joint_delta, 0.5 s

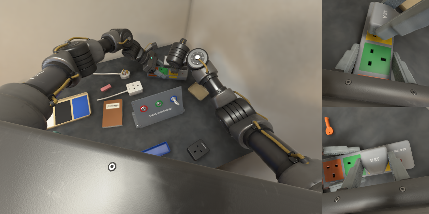R joints 47 -9 -41 66 -36 -78 -106, 659 59 67, 53 8 -85, 10 -99 -4, 48. L joints 66 19 -78 41 -55 30 -155, 658 111 25, 8 -77 -63, -99 -10 0, 61. Torso joints 751. Base. Camera 110 12 629, 47 10 -88, 21 -98 0

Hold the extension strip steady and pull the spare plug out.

R510496482486510501502485 L496485482472503508494487 T499 B500500500
